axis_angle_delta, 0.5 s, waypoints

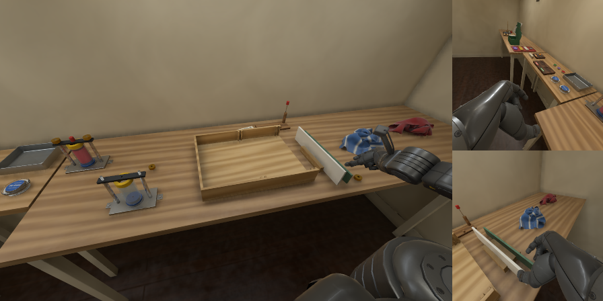R 272 -671 142, 61 5 -79, 11 -99 3, 25, tips 15 19 125, 15 74 125, 6 44 74, -10 40 66, -22 39 60. L 413 449 239, 67 -23 -71, -32 -95 1, 40, tips 15 -8 124, 15 -84 125, 6 -43 74, -10 -40 66, -21 -39 59. Base. Head -27 39. Camera 65 -39 579, 69 -35 -63, -46 -89 0

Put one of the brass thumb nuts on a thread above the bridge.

right position: -5.4 -10.6 -7.0; rotation: 0.14 -0.47 -0.87 10.0; gripper: 2.5; thumb: 0.0 0.0 0.0; index: 0.0 0.0 0.0; middle: 0.0 -0.1 0.0; ring: 0.0 0.0 0.0; little: 0.0 0.0 0.0
left position: 0.0 -0.1 0.0; gripper: 4.1; thumb: 0.0 0.0 0.0; index: 0.0 0.0 0.0; middle: 0.0 0.0 0.0; ring: 0.0 0.0 0.0; little: 0.0 0.0 0.0
base: 0.0 0.0 0.0
head: 0.2 0.0
